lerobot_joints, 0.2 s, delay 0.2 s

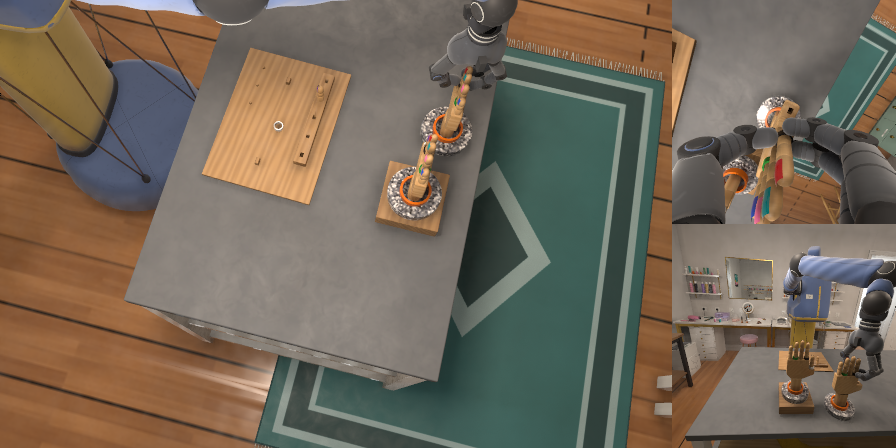R joints 102 7 -123 48 -73 29 114, 1028 -97 997, 1 1 -100, 95 31 1, 9, tips 0 -19 159, 15 8 158, -15 18 161. Torso joints 729. Base. Camera 884 -809 2147, -5 29 -96, 98 20 1
{"j1.pos": 102.1, "j2.pos": 6.8, "j3.pos": -122.7, "j4.pos": 48.2, "j5.pos": -73.3, "j6.pos": 29.2, "j7.pos": 114.3, "grip.pos": 6, "thumb_x.pos": 0.0, "thumb_y.pos": -18.6, "thumb_z.pos": 158.8, "index_x.pos": 15.2, "index_y.pos": 7.5, "index_z.pos": 158.5, "middle_x.pos": -15.2, "middle_y.pos": 18.3, "middle_z.pos": 160.6, "t1.pos": 729.2, "forward.pos": 0.0, "left.pos": 0.0, "turn_left.pos": 0.0}

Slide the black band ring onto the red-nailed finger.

{"j1.pos": 102.1, "j2.pos": 6.8, "j3.pos": -122.7, "j4.pos": 48.3, "j5.pos": -73.2, "j6.pos": 29.1, "j7.pos": 114.4, "grip.pos": 6, "thumb_x.pos": 0.0, "thumb_y.pos": -19.1, "thumb_z.pos": 158.8, "index_x.pos": 15.2, "index_y.pos": 8.1, "index_z.pos": 158.5, "middle_x.pos": -15.2, "middle_y.pos": 18.9, "middle_z.pos": 160.6, "t1.pos": 729.2, "forward.pos": 0.0, "left.pos": 0.0, "turn_left.pos": 0.0}
